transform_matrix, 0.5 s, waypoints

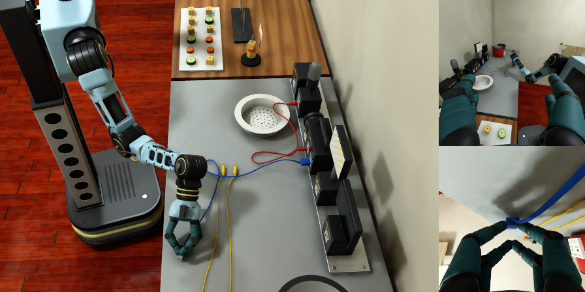R 205 -759 897, -33 -69 -64, 90 -44 1, 14, tips 18 -14 130, 19 16 131, -19 5 129, -19 -5 130. L 431 65 1239, -18 -96 -22, -98 16 11, 112, tips 19 66 131, 19 -66 131, -19 -66 131, -19 66 131. Base. Camera 149 -1308 1981, 18 61 -77, 96 -29 0
right matrix: 0.288 0.898 -0.332 0.205 0.575 -0.440 -0.690 -0.759 -0.766 0.008 -0.643 0.897; gripper: 0.014; thumb: 0.018 -0.014 0.130; index: 0.019 0.016 0.131; middle: -0.019 0.005 0.129; ring: -0.019 -0.005 0.130
left matrix: 0.070 -0.981 -0.178 0.431 -0.234 0.158 -0.959 0.065 0.970 0.109 -0.219 1.239; gripper: 0.112; thumb: 0.019 0.066 0.131; index: 0.019 -0.066 0.131; middle: -0.019 -0.066 0.131; ring: -0.019 0.066 0.131
base: 0.000 0.000 0.000

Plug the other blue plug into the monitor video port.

right matrix: 0.289 0.898 -0.332 0.119 0.574 -0.440 -0.690 -0.737 -0.766 0.009 -0.643 0.978; gripper: 0.000; thumb: 0.018 0.014 0.113; index: 0.019 -0.028 0.098; middle: -0.019 -0.032 0.097; ring: -0.019 0.033 0.096
